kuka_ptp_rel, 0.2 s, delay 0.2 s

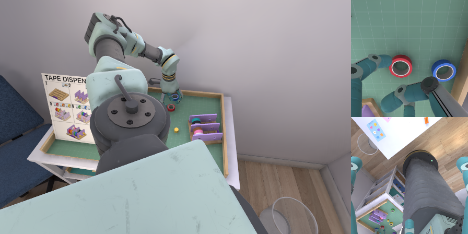R joints 160 56 -124 108 -98 134 2, 333 -331 544, 0 0 -100, -99 11 0, 142, tips 0 -82 147, 71 41 147, -71 41 147. L joints 80 93 -119 84 -100 60 63, 253 655 56, 0 -1 -100, -1 100 -1, 53, tips 0 -28 103, 33 -19 147, -32 -19 147. Torso joints 456. Base. Head 68 51. Camera 52 72 686, 23 58 -78, 93 -37 0

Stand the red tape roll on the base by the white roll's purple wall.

L: PTP_REL {A1 -1.60, A2 -1.65, A3 -1.33, A4 -1.52, A5 2.68, A6 -3.28, A7 0.32}
L: GRIP(52.9)
